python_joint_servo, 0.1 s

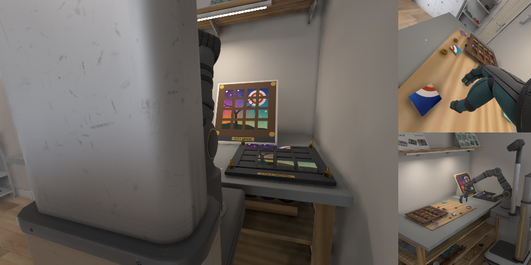R joints 3 29 44 96 12 36 -47, 419 330 75, -9 2 -100, 29 96 -1, 49, tips 13 8 104, 18 70 105, 4 70 106. Torso joints 436. Base. Camera -322 -172 273, 91 36 -22, 35 -93 -6
arm.servo_j([0.052, 0.512, 0.761, 1.681, 0.202, 0.633, -0.820])
arm.gripper.move(0.049)
arm.move_thumb(0.013, 0.008, 0.104)
arm.move_index(0.018, 0.070, 0.105)
arm.move_middle(0.004, 0.070, 0.106)
torso.move(0.436)
base.move(0.000, 0.000, 0.000)

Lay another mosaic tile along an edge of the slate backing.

arm.servo_j([-0.306, 0.569, 0.587, 1.530, 0.043, 0.559, -0.496])
arm.move_thumb(0.012, 0.008, 0.104)
